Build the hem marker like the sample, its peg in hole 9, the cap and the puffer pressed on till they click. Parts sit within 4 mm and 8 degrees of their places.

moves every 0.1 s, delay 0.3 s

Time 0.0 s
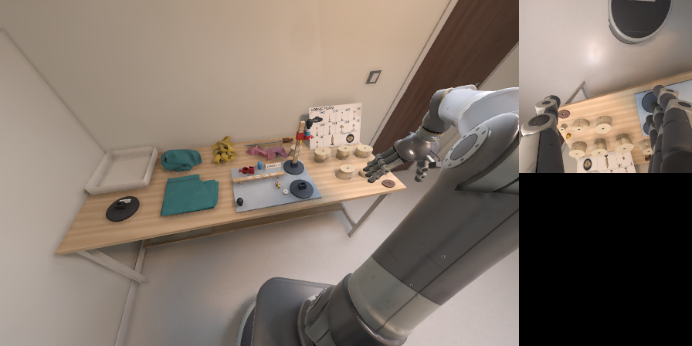C546 R635624364500600500401500511152t500408676i530590678m500590678r470590678e580537285

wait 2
Re501497500
R500501500e501493501
Re502490502
Re502488502
Re502486502
Re503484502
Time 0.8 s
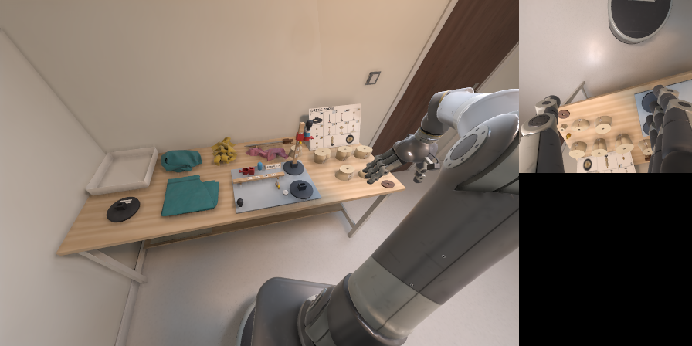C546 R635627365500600500401500511152t500408676i530590678m500590678r470590678e580538285

Re504483503
Re504483503
Re504483503
Re504483503
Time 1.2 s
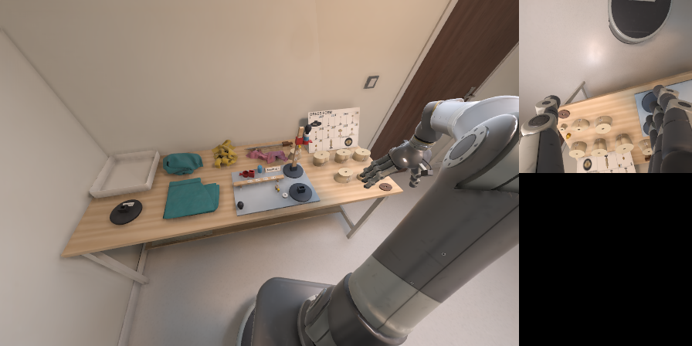C546 R635634364500600500401500511152t500408676i530590678m500590678r470590678e581539286

Re504484503
Re503486503
Re503488503
R500499500e502491502
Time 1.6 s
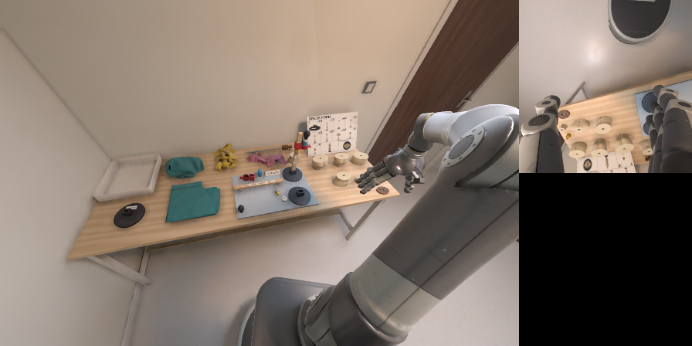C546 R635643364500600500401500511152t500408676i530590678m500590678r470590678e583540288

R500498500e501493501
Re501496500
hold
R500500499
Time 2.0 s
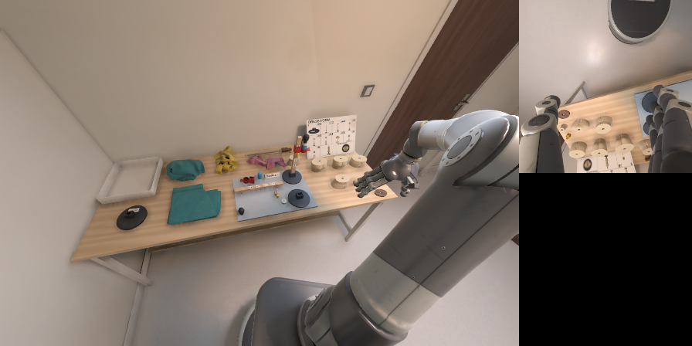C546 R635649365500600500401500511152t500408676i530590678m500590678r470590678e585541289

hold
hold
R495501503500505500500t500502500i500498500m500498500r500498500
R489504506500511500500t500511500i500489500m500489500r500489500
R481508511500519500500t500512500i500488500m500488500r500488500
